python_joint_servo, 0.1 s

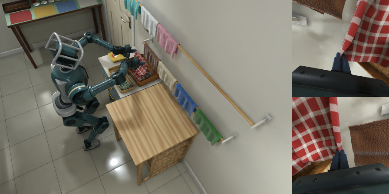R joints 112 13 -125 87 38 -52 14, 675 -46 187, 91 4 -42, 41 3 91, 4. L joints 95 31 -97 93 28 -65 -7, 675 125 206, 91 4 -40, -40 -1 -92, 4. Torso joints 297. Base. Camera 4 -1210 1510, 31 50 -81, 87 -49 3
right.servo_j([1.958, 0.230, -2.180, 1.518, 0.660, -0.916, 0.245])
right.gripper.move(0.004)
left.servo_j([1.650, 0.538, -1.688, 1.624, 0.486, -1.129, -0.116])
left.gripper.move(0.004)
torso.move(0.297)
base.move(0.000, 0.000, 0.000)

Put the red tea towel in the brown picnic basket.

right.servo_j([1.924, 0.213, -2.181, 1.451, 0.630, -0.888, 0.244])
left.servo_j([1.631, 0.514, -1.689, 1.559, 0.457, -1.087, -0.117])
